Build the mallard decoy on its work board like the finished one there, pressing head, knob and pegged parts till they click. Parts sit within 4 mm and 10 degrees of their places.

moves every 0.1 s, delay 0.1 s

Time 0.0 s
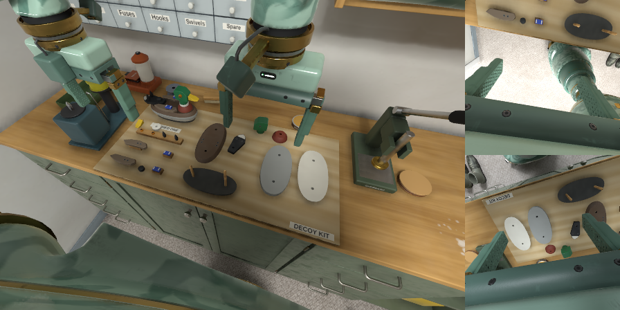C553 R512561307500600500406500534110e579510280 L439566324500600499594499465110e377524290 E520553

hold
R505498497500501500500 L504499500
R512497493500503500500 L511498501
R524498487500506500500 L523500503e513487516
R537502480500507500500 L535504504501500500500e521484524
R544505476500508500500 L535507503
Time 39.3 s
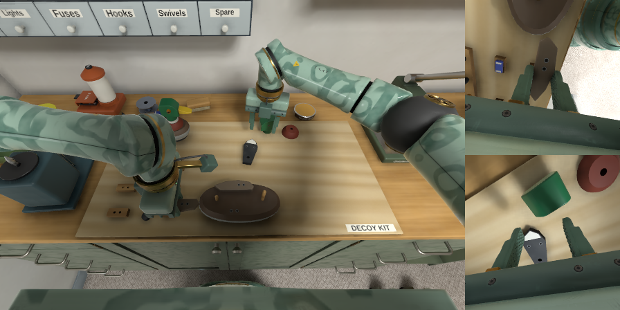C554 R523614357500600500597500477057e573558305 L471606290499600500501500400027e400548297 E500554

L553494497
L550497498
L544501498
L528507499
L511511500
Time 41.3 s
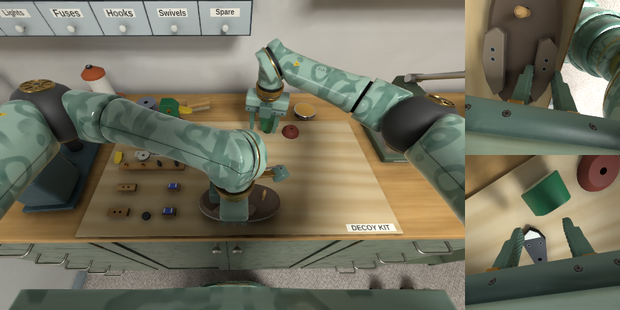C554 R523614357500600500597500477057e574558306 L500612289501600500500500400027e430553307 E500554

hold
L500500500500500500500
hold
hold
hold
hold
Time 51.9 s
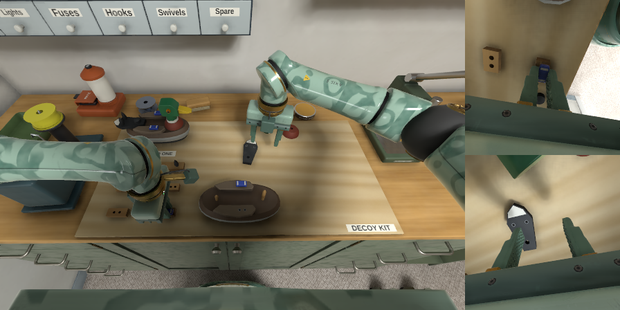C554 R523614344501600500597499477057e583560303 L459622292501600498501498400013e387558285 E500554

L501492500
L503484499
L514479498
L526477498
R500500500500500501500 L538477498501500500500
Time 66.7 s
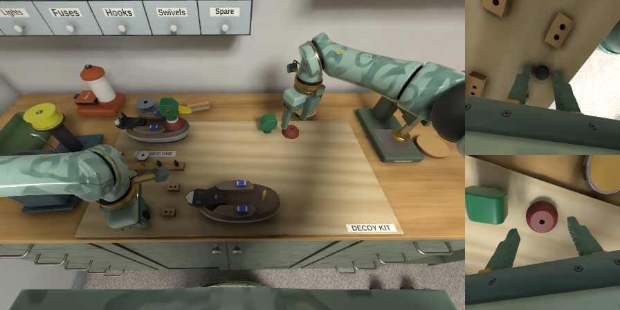C554 R548614364500600500586500551070e587549304 L445624290500600500527500404033e376555272 E500554

L500499499500500500475
hold
hold
L500500500
hold
L501495500500501500500
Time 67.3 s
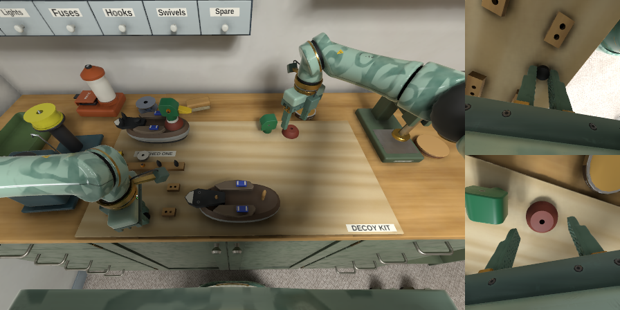C554 R548614364500600500586500551070e587549304 L445624290500600500527500404018e376555272 E500554

L503488500500502500500
L512480502500506500500
L525474504500510500500
L536472506500513501500
L542474506500513501500
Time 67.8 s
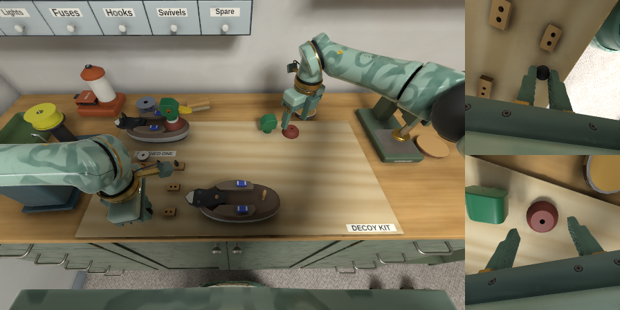C554 R548614364500600500586500551070e587549304 L450617291501600500519500402018e380552278 E500554

L544477506500513500500
L545479506500513499500
L546480506500513499500
L547482506499513500500
L544486506500513500500
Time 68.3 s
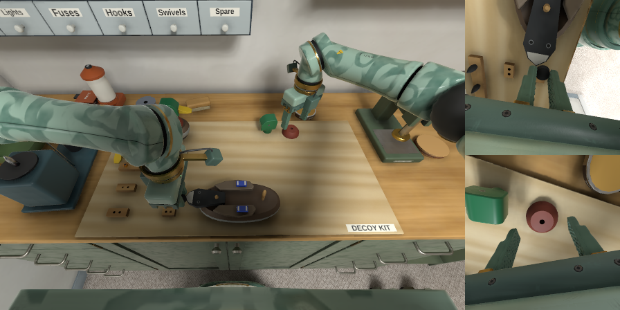C554 R548614364500600500586500551070e587549304 L473605294500600500494500400018e402546298 E500554

L540492506500513499500
L528500504500510499500
L513508501500505500500
L502510500
hold
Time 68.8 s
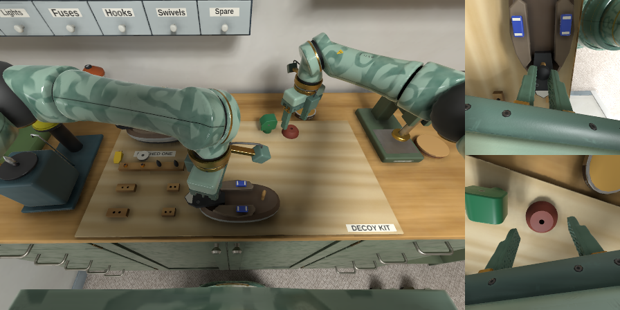C554 R548614364500600500586500551070e587549304 L490602297499600499476499403018e419544305 E500554

L499501499
L500499499500501500500
hold
hold
L500501500
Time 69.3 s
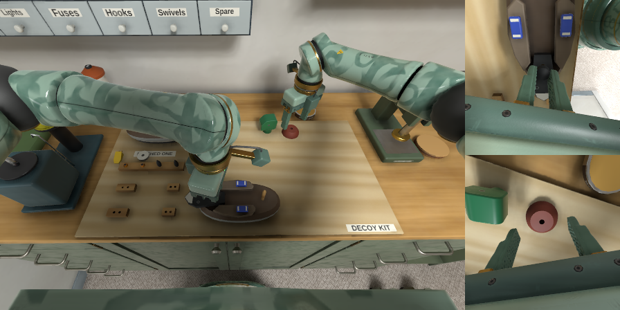C554 R548614364500600500586500551070e587549304 L490604297499600499475499403018e419545305 E500554

L499503499500500499500
L498505499
L498507500500500499500
L499508500
L500509499
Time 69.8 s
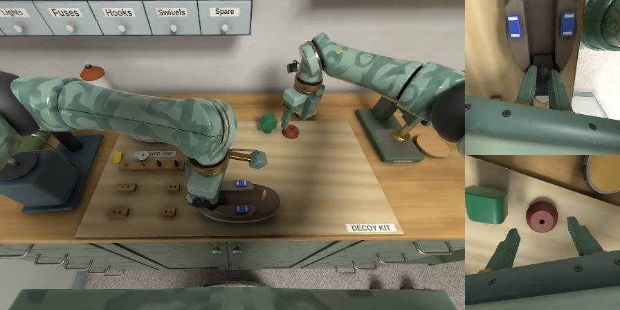C554 R548614364500600500586500551070e587549304 L490606297501600499475499403018e418547305 E500554

L501509499
L500510500e499511498
L500512500e499513497
hold
hold
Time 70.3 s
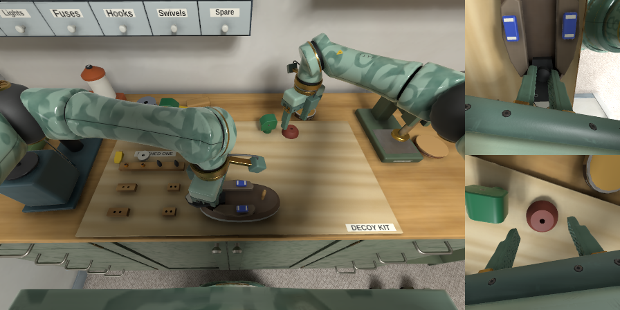C554 R548614365500600500586500551070e587549304 L490610297501600499474500403019e418552304 E500554

L499507500
hold
L500500500500500500500
hold
hold
hold
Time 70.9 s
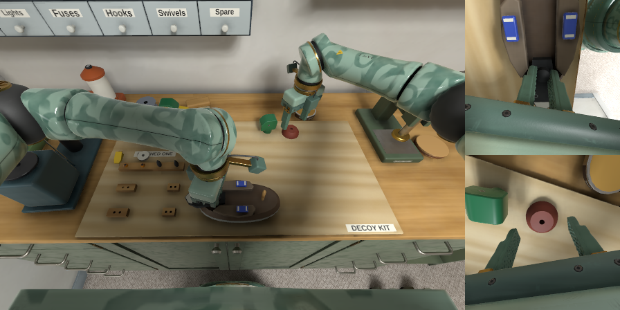C554 R548614364500600500586500551070e587549304 L490610297501600499474500403018e418552304 E500554

L500500500500500500511
hold
hold
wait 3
L500501500500499500500
L500494500
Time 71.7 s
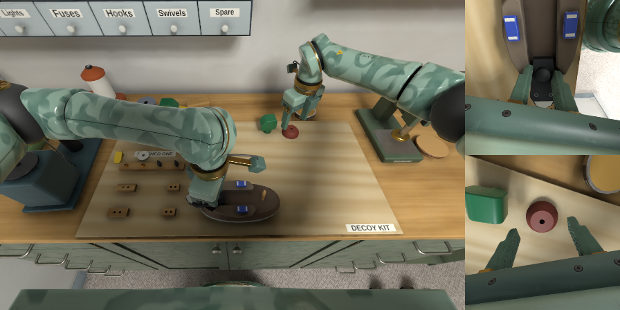C554 R548614364500600500586500551070e587549304 L490610297501600499474500403029e418551304 E500554

L499485500
L495482505500498500500
L488485511500496500497
L477492522500494500500
L467498532500493501500
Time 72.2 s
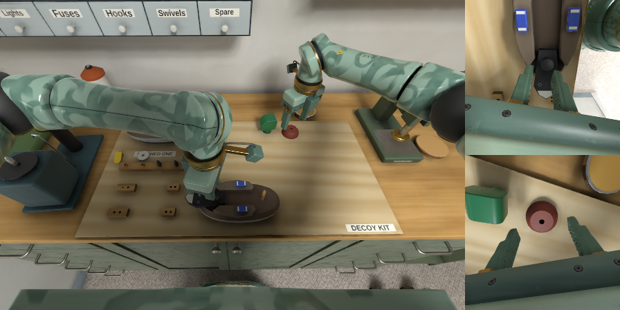C554 R548614364500600500586500551070e587549304 L487604299501600499478500402026e415546304 E500554

L462503537500492501500
L461506538500492501500
L462509537500492501500
L463511536501491501500e481511487
L470513529501492501500
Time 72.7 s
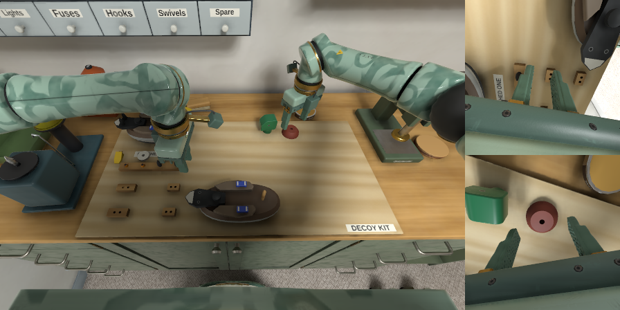C554 R548614364500600500586500551070e587549304 L468605318500600499492499400026e400547297 E500554

L479514520501494500500
L490510510
hold
L500500500500499501500
hold
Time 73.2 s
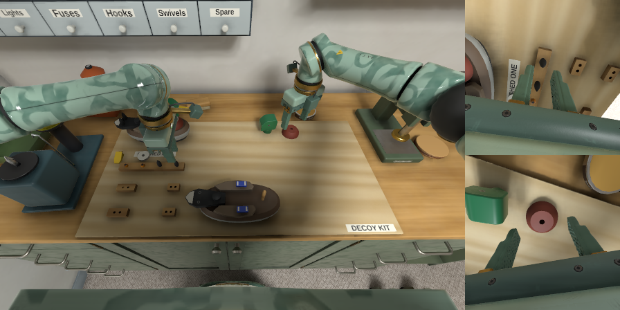C554 R548614364500600500586500551070e587549304 L459611328500600500501500400026e396551293 E500554

L500500500500500500500
hold
R500499499 L500499499
L500500499
L500509499
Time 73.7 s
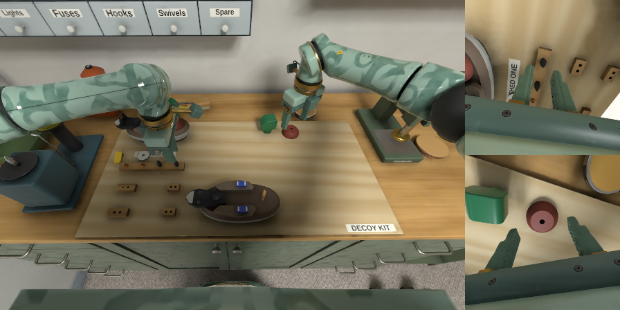C554 R548614364500600500586500551070e587549304 L459611328500600499501499400026e396551294 E500554

L500520498501500500500
L500525498
L500524499
L500516499
L500506499500500499474
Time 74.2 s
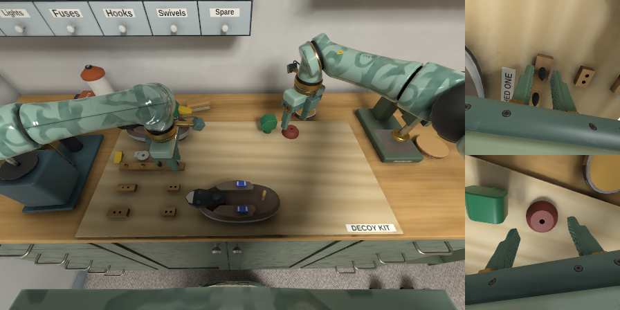C554 R548614364500600500586500551070e587549304 L459621327500600500501500400026e396557292 E500554

hold
hold
hold
L500498500
L501492500500502500500
L501484499500505500500
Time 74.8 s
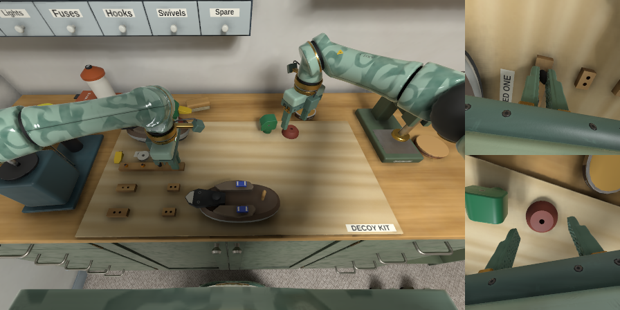C554 R548614364500600500586500551070e587549304 L459622327501600500501500400011e396558292 E500554

L505481494500515501500
L509481487500526501500
L513482482500532500500
L516483480500534500500
L517484478500534500500
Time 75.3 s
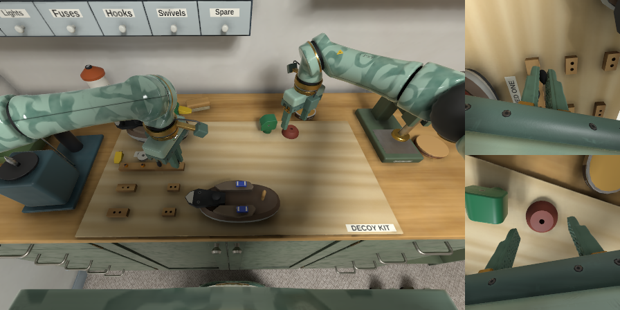C554 R548614364500600500586500551070e587549304 L463612322500600501462501408011e396554293 E500554

L518486477499534501500
L518486477499534501500
L518487477499534500500
L518488476500533500500
L518489476500533500500
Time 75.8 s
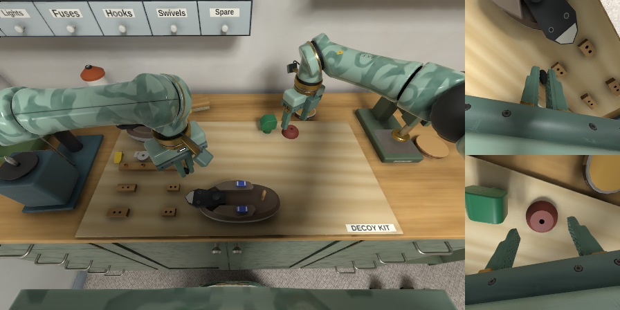C554 R548614364500600500586500551070e587549304 L472605310500600500414500448011e401552297 E500554

L517492478499533500500e515505506
L516495480499532500500
L510502486500524500500
L504509493500514500500
L501508497
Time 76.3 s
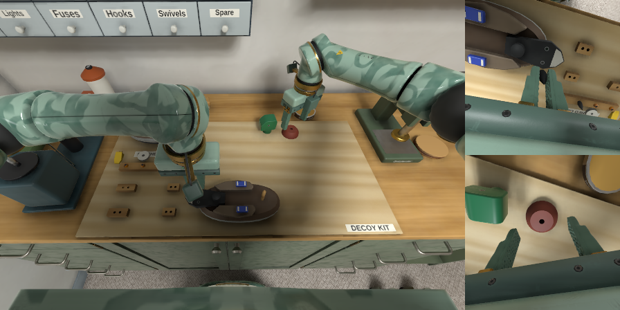C554 R548614364500600500586500551070e587549304 L480603301500600501400500499011e408554300 E500554

L500503499500501500500
L500500500
hold
L500500500
L500502500501500504500
L499504499501500508500
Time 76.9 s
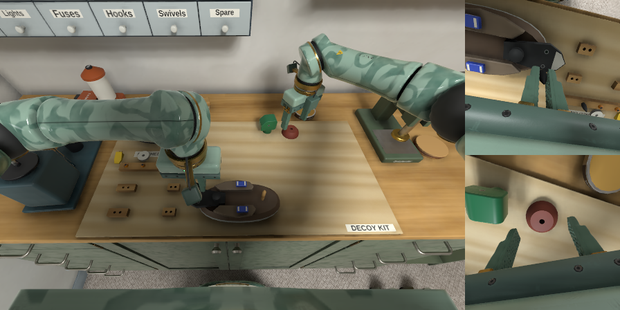C554 R548614364500600500586500551070e587549304 L480605300499600500400499501011e408556299 E500554

L499506500501500507500
L500507499
L500508499
L500508499
L500509500
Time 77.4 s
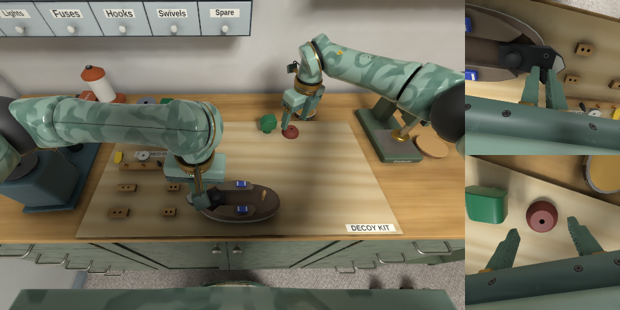C554 R548614364500600500586500551070e587549304 L480609300491600501400491501011e413555301 E500554

L500509500
L500509499
L500508499
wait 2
L500505499
L500502499500500500511
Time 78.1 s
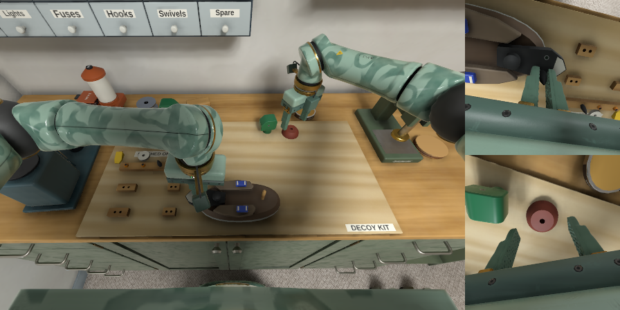C554 R548614365500600500586500551070e587549304 L480610301492600502400492501011e412557301 E500554

L500501499
hold
hold
L501500499
L501492499
L501483499
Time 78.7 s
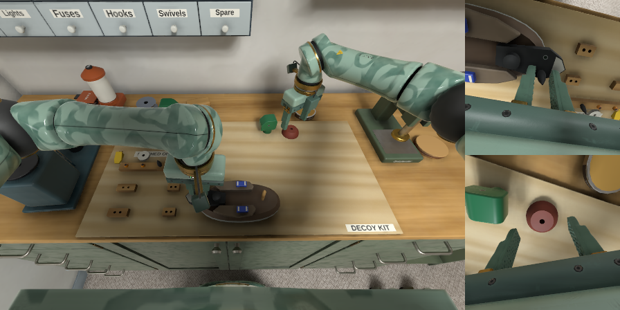C554 R548614364500600500586500551070e587549304 L479610300492600502400492501022e412556301 E500554

L500476500500499500500e500483504
L497476502500496500500
L486484511500489499500
L475493520501482498504
L467502527501478498500
